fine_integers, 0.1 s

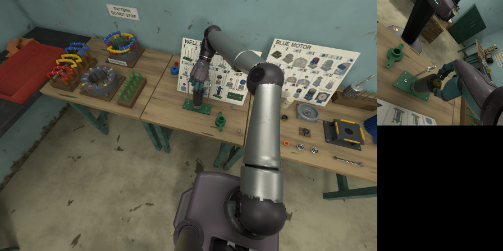R 554 282 172, 1 15 -99, -100 3 0, 29, tips 15 25 124, 24 69 126, 7 69 125, -10 40 66, -21 39 59. Base. Head 17 61. Camera 7 174 777, 46 14 -88, 29 -96 0
55351,28199,17185,-21038,21745,1546,2886,1518,2492,12438,2372,6854,12557,653,6902,12510,-997,4025,6560,-2109,3889,5938,0,0,0,2905,10663

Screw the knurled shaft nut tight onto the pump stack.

55212,28100,17251,-22408,20586,1573,2881,1444,2475,12441,2372,6860,12555,629,6850,12530,-1002,4007,6492,-2079,3881,5944,-3,-2,2,2901,10663
